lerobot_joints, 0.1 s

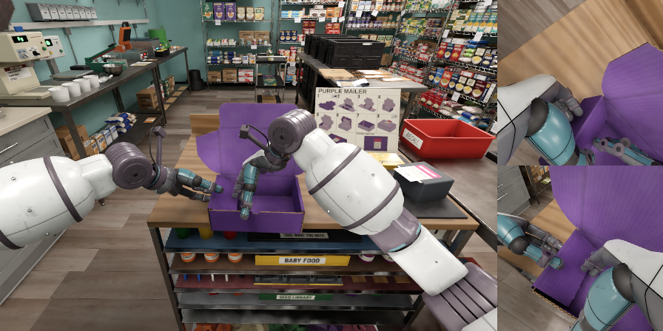R joints 81 24 -43 99 58 -94 54, 740 19 82, -36 35 -87, 93 15 -33, 119, tips 21 -14 152, 30 129 153, 6 131 154. L joints 94 53 -71 105 73 -51 120, 793 105 80, 12 -90 -42, -63 -40 67, 64, tips 22 -19 154, 29 -103 155, 6 -104 154. Torso joints 437. Base. Head 0 31. Camera 226 0 514, 85 0 -52, 0 -100 0
{"right_j1.pos": 81.1, "right_j2.pos": 23.7, "right_j3.pos": -42.6, "right_j4.pos": 99.0, "right_j5.pos": 57.9, "right_j6.pos": -93.8, "right_j7.pos": 54.2, "right_grip.pos": 100, "right_thumb_x.pos": 21.3, "right_thumb_y.pos": -13.9, "right_thumb_z.pos": 151.8, "right_index_x.pos": 30.0, "right_index_y.pos": 129.3, "right_index_z.pos": 153.3, "right_middle_x.pos": 5.8, "right_middle_y.pos": 130.7, "right_middle_z.pos": 154.3, "left_j1.pos": 93.9, "left_j2.pos": 53.2, "left_j3.pos": -71.5, "left_j4.pos": 105.3, "left_j5.pos": 73.0, "left_j6.pos": -50.9, "left_j7.pos": 119.8, "left_grip.pos": 54, "left_thumb_x.pos": 21.6, "left_thumb_y.pos": -19.3, "left_thumb_z.pos": 153.6, "left_index_x.pos": 29.5, "left_index_y.pos": -103.4, "left_index_z.pos": 154.7, "left_middle_x.pos": 5.6, "left_middle_y.pos": -104.4, "left_middle_z.pos": 154.5, "t1.pos": 437.0, "forward.pos": 0.0, "left.pos": 0.0, "turn_left.pos": 0.0, "pan.pos": 0.0, "tilt.pos": 31.4}

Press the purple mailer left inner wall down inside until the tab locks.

{"right_j1.pos": 81.0, "right_j2.pos": 23.5, "right_j3.pos": -42.7, "right_j4.pos": 98.6, "right_j5.pos": 57.9, "right_j6.pos": -93.6, "right_j7.pos": 54.0, "right_grip.pos": 100, "right_thumb_x.pos": 21.2, "right_thumb_y.pos": -13.6, "right_thumb_z.pos": 152.4, "right_index_x.pos": 30.7, "right_index_y.pos": 130.2, "right_index_z.pos": 152.7, "right_middle_x.pos": 5.5, "right_middle_y.pos": 130.8, "right_middle_z.pos": 154.3, "left_j1.pos": 92.4, "left_j2.pos": 53.4, "left_j3.pos": -70.4, "left_j4.pos": 104.3, "left_j5.pos": 76.3, "left_j6.pos": -48.6, "left_j7.pos": 118.9, "left_grip.pos": 42, "left_thumb_x.pos": 21.6, "left_thumb_y.pos": -27.4, "left_thumb_z.pos": 152.5, "left_index_x.pos": 29.4, "left_index_y.pos": -93.7, "left_index_z.pos": 154.7, "left_middle_x.pos": 5.6, "left_middle_y.pos": -98.8, "left_middle_z.pos": 154.4, "t1.pos": 436.9, "forward.pos": 0.2, "left.pos": 0.0, "turn_left.pos": 0.0, "pan.pos": 0.0, "tilt.pos": 31.4}
